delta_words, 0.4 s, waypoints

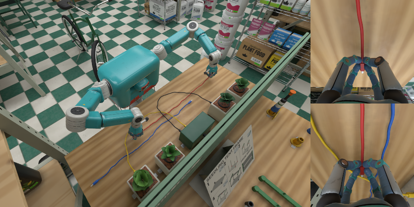R -157 927 429, -12 99 -11, -4 -11 -99, 13, tips 0 -12 120, 10 0 119, 0 14 121, -15 0 121. L 442 927 972, 12 99 9, -99 11 7, 11, tips 0 10 122, 10 0 122, 0 -14 123, -15 0 123. Base. Camera 1791, -3 80 59, 100 3 0

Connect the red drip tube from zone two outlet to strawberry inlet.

R up 15 tipaway 0 close 13t500512493i482500489m500477486r524500486 L up 15 tipaway 0 close 11t500476483i467500472m500535472r535500473 B500500500
